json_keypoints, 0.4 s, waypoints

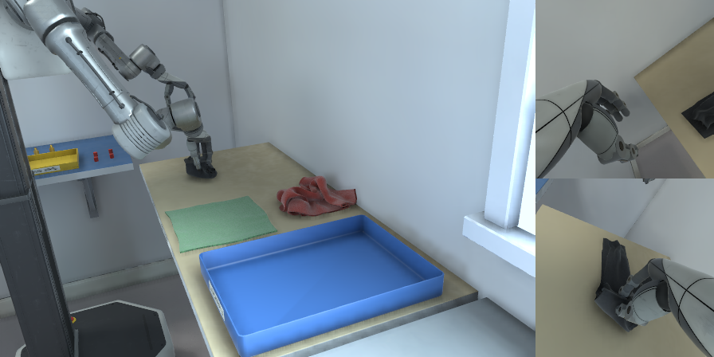R 458 -18 45, -1 -4 -100, 51 86 -4, 4, tips 18 46 134, 26 65 136, 6 67 135, -11 60 131. L 477 306 178, 0 0 -100, -100 2 0, 50, tips 13 -17 134, 25 -84 135, 6 -84 136, -11 -84 131. Base. Camera 153 -1498 571, 32 87 -37, 93 -37 -6
{"right": {"points": [459.0, -12.9, 164.7, 451.7, -27.8, 45.3, 463.8, -7.6, 44.3], "thumb": [17.8, 46.0, 133.9], "index": [26.3, 64.8, 136.2], "middle": [6.4, 66.7, 134.7], "ring": [-11.5, 59.7, 131.2]}, "left": {"points": [477.4, 305.6, 298.3, 441.9, 306.3, 178.5, 512.0, 305.1, 178.2], "thumb": [13.1, -17.5, 134.4], "index": [24.7, -83.9, 135.5], "middle": [6.4, -83.7, 135.5], "ring": [-11.4, -84.1, 131.2]}, "base": [0.0, 0.0, 0.000]}

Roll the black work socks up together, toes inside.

{"right": {"points": [477.8, 34.7, 171.1, 463.1, -6.6, 59.0, 469.8, 11.5, 53.2], "thumb": [20.8, 73.0, 121.1], "index": [22.6, 46.6, 129.3], "middle": [5.6, 59.6, 132.1], "ring": [-11.5, 59.7, 131.1]}, "left": {"points": [477.2, 305.8, 298.2, 441.8, 306.5, 178.3, 511.8, 305.2, 178.0], "thumb": [13.1, -16.8, 134.3], "index": [24.6, -84.9, 135.2], "middle": [6.4, -83.6, 135.5], "ring": [-11.3, -83.5, 131.6]}, "base": [0.1, 0.1, 0.000]}
